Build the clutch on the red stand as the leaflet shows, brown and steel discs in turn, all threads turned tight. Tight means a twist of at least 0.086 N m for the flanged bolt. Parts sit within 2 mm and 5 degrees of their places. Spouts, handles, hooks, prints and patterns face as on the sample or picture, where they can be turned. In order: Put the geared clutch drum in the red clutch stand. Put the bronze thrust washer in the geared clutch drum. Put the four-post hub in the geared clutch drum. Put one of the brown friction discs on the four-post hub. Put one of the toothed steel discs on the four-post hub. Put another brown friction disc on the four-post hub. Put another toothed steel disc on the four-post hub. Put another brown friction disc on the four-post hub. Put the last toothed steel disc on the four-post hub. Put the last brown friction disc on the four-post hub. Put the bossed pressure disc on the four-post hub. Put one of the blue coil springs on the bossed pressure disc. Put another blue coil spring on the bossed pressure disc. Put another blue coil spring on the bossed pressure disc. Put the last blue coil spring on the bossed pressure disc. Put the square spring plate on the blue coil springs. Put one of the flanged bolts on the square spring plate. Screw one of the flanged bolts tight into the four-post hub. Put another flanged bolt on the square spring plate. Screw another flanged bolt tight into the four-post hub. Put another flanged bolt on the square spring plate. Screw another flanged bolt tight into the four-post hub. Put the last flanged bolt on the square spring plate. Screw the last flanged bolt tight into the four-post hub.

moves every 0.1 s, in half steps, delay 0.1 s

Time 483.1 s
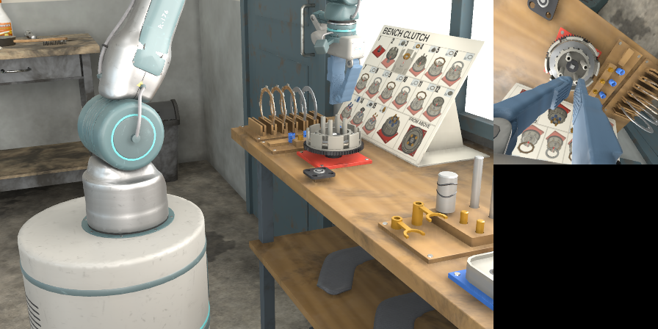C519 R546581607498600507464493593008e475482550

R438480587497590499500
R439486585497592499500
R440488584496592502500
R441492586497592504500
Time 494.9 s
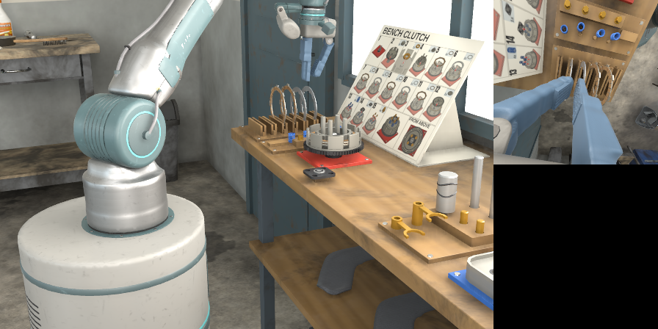C519 R538580665496600500404496471007e485508588

R496502520
hold
hold
R500496496502500499500
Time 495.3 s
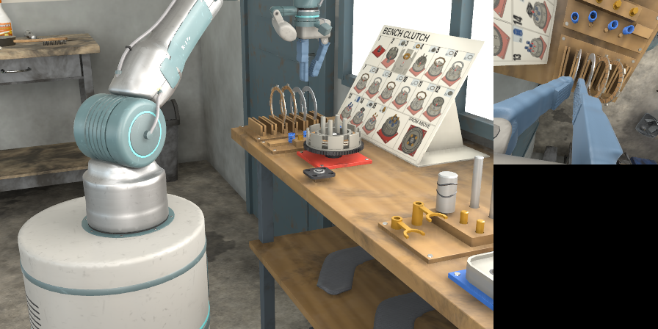C519 R537581668498600501405499468007e484509589

hold
hold
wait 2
R499498494
R500498491
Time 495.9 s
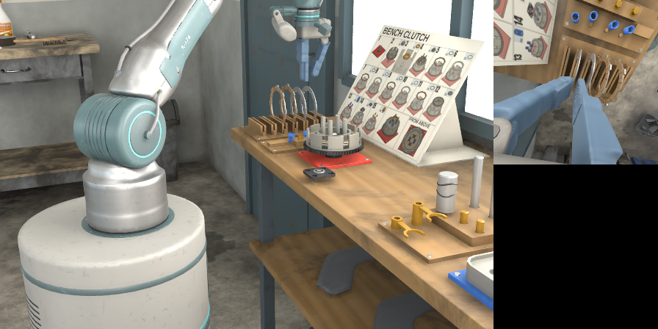C519 R537581668498600502405499468007e484508589

hold
R500496496
hold
hold
R498514496500502500500
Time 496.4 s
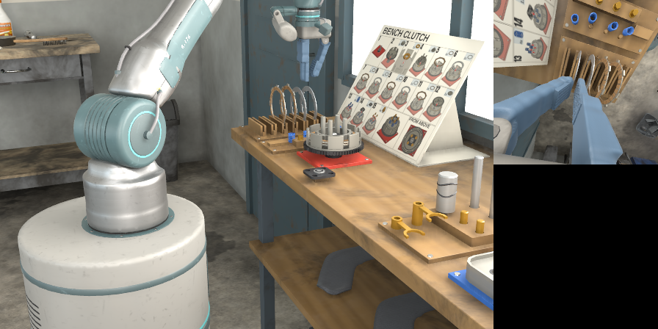C519 R538581667498600502405499468007e484508589

R501530497
R501538497
R501534497
R500526496
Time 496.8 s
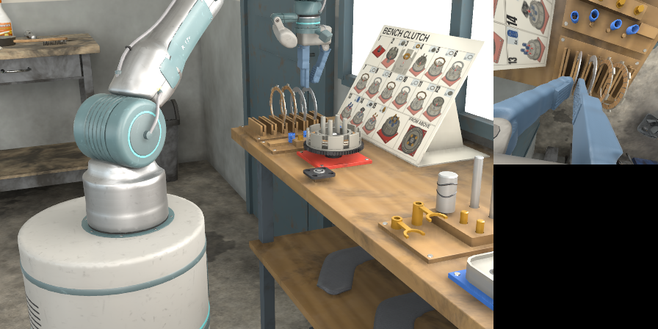C519 R538587667498600501405499469007e484509589

R501516497
R501508497
hold
hold
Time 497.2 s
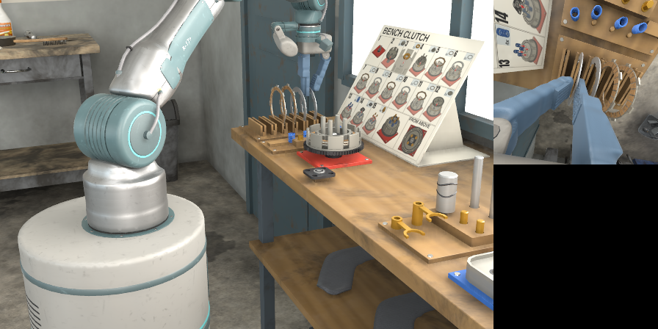C519 R538591667498600502405499469007e485510590

hold
hold
hold
R499494498
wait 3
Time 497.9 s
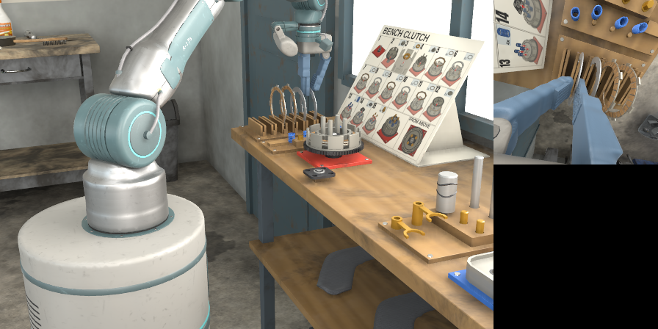C519 R538591667498600502405499469007e485510590

R498498496500500500493
hold
hold
R499496498
hold
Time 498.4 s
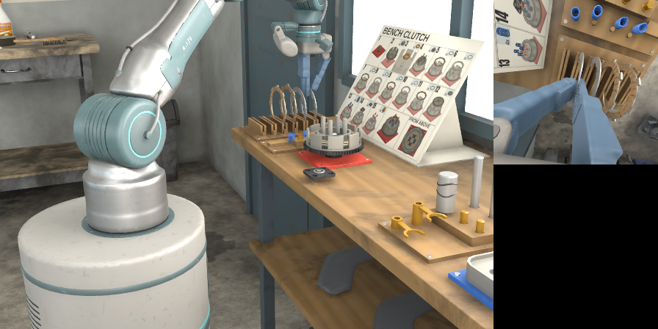C519 R538591667498600502405499468001e485510590

hold
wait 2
R498474496
R498454496
R500446487500504500500
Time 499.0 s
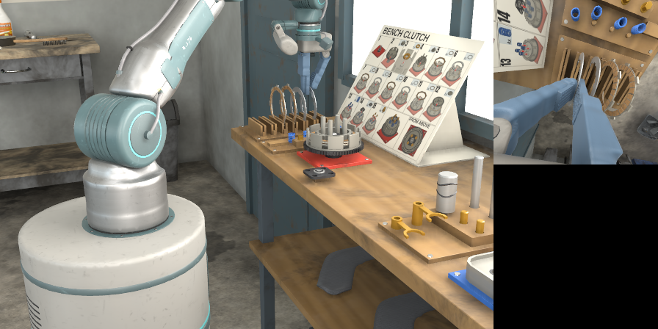C519 R538587668498600502405499469000e484509589

R504456471500510500500
R509468445500522500500
R512472419499534503500
R513478396498548514500
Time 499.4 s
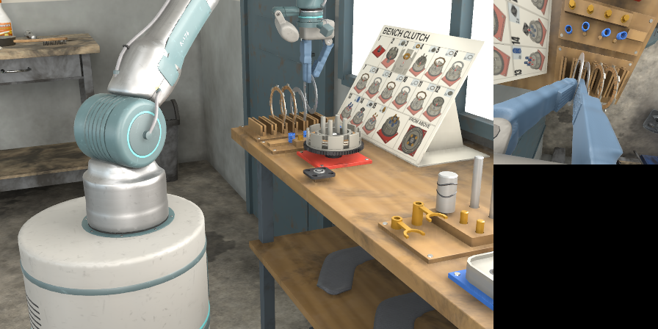C519 R539580658498600502402498483000e483501582

R514482385498560528500
R513488388501564539500
R510490400505562547500
R506492415512558548500
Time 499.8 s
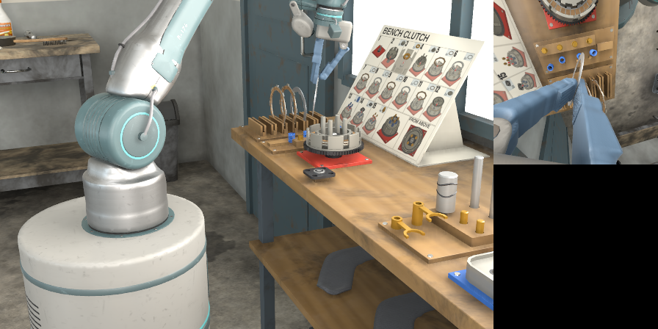C519 R542577636475597509407474525000e488496568

R506492424516554548500
R506492429522550545500
R507494432524548542500
R507494437529546537500
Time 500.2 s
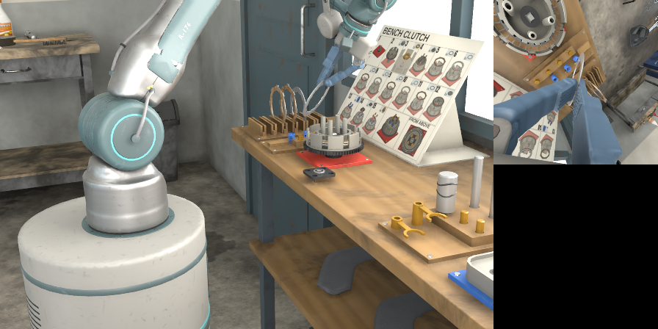C519 R543576621454581536435442549000e494493555

R508494438532544534500
R510496438533542533500
R511498435534540530500
R514502431534540526500
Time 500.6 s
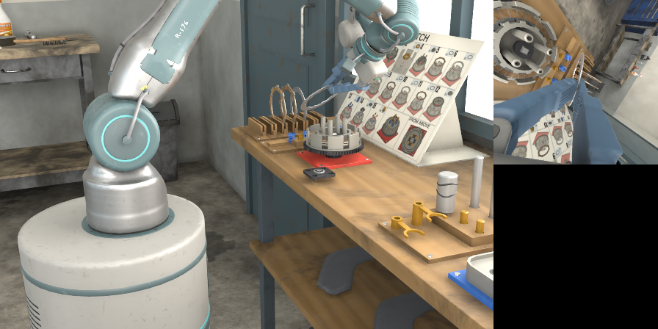C519 R546576608454558567467418547000e497491542

R514502431535538521500
R512506432532534516500
R511512439526526512500
R508518456518516509500
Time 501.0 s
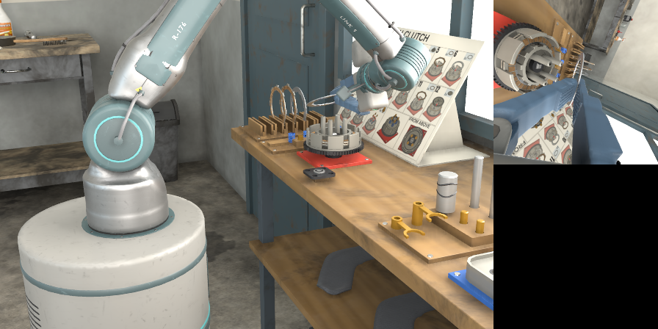C519 R549577594468535588487406532000e500491531

R504520476509508505500
R498514492503504501500
hold
hold
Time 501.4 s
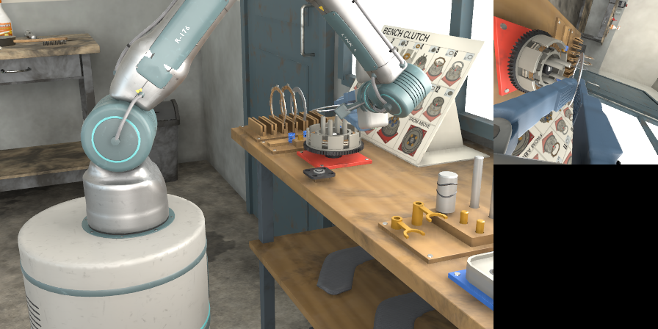C519 R550580591471530591491405528000e502493529

R497498499500500500500
R498500501
R496512502499500498500
R494524505496500497500
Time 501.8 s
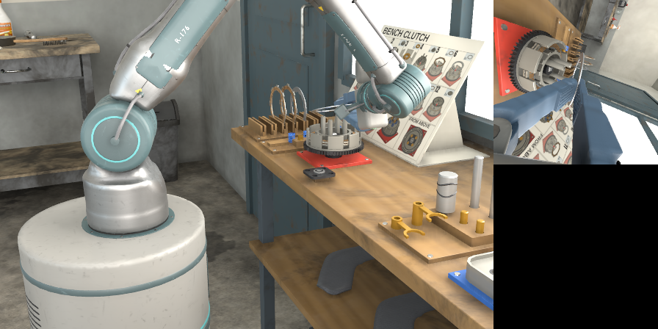C519 R550582591471530591490405529000e503494529

R494528505
R495526503
R496524500499500498500
R496520500
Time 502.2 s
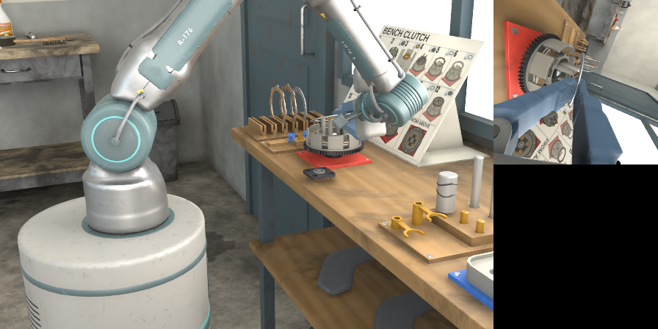C519 R549588591471532590490405530000e505496529

R498514501
R498510501
R499508498
hold
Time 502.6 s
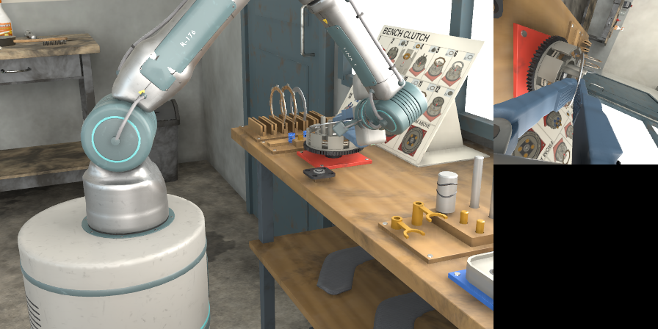C519 R549590591471532590489405530000e507497529

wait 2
R497498499
hold
R498500501
R496500502
hold
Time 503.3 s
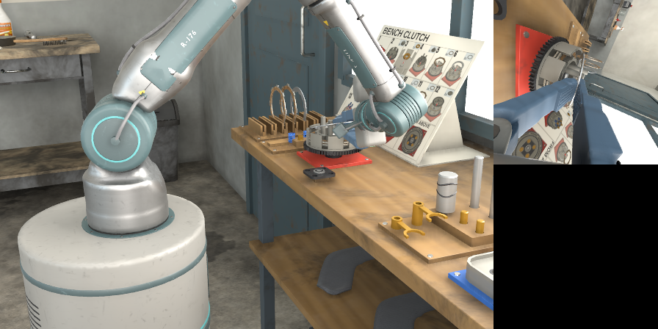C519 R549591591471531590489405530000e507498529

hold
hold
R498498501498500501509
hold
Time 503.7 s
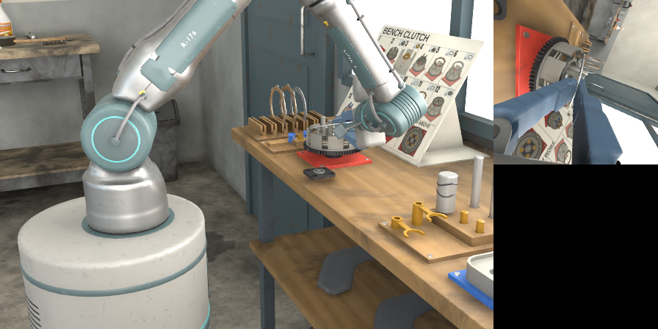C519 R549591591471532590490405530000e507497529

R499498494
R504496480
R507494472498500496500
R508494474494500496500
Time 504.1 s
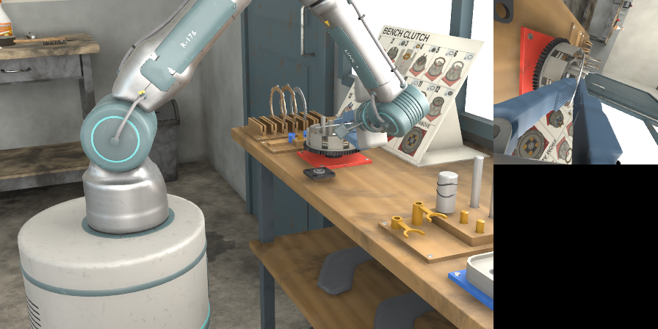C519 R550591588471532590489405531002e507497527

R504494485481500493500
R500498496464498489500
R496500502451498481500
R496502502443498478500
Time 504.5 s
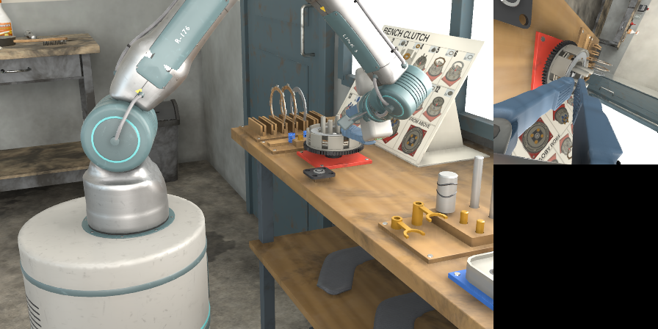C519 R551591586474553580482415550005e499491529

R497504499440500478500
R499502498438500477500
R499502498439500478500
R502498499440500478500
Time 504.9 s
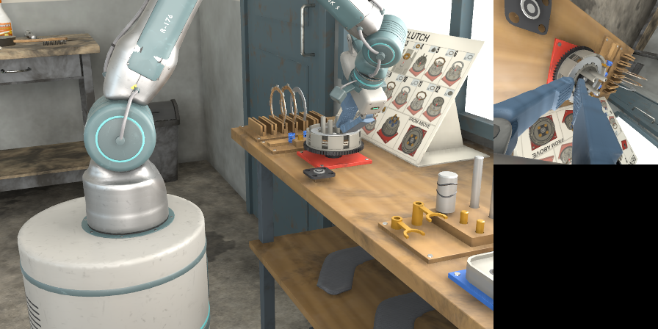C519 R551592586484585550472448580005e485483536

R502498499448502480500
R500498500460502486500
R498498501476502492500
R497498499489500496500
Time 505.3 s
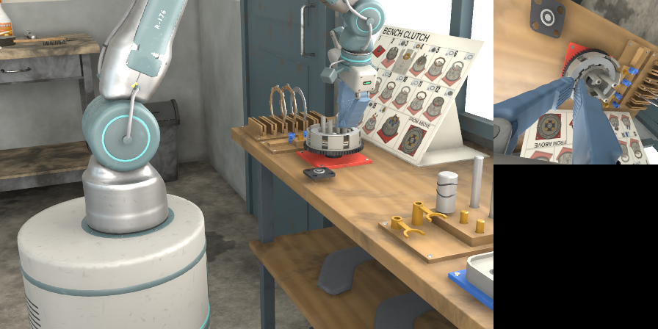C519 R551592586493597523469476592005e479481541

hold
hold
R500498500500500500500
hold
hold
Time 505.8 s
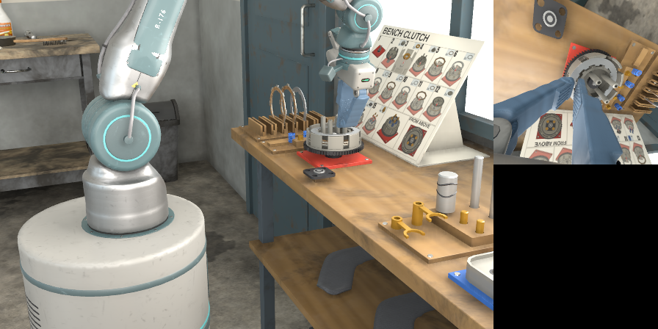C519 R551592586494597521468478592005e479481541

hold
R494478501499478498500
R494456505497454499500
R494438510496430497500
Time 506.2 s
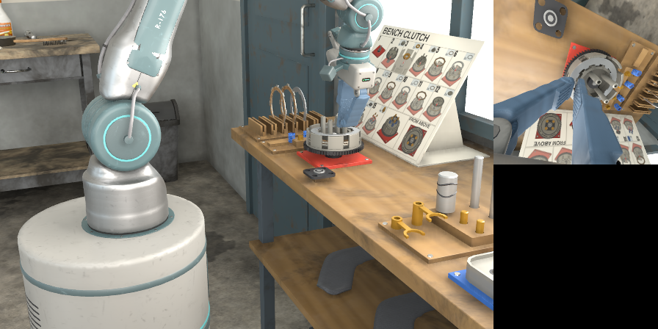C519 R551589586493598520459478589005e478481541

R493436512496416497500
R490440516496408497500
R487446519496406497500
R487454524496404497500
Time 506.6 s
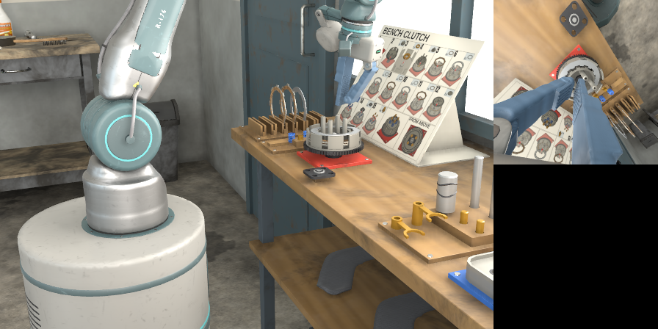C519 R550577589485598511416482550005e478482544

R487462528498404496500
R485472534498404496500
R485482538498404496500
R486498540500406496500
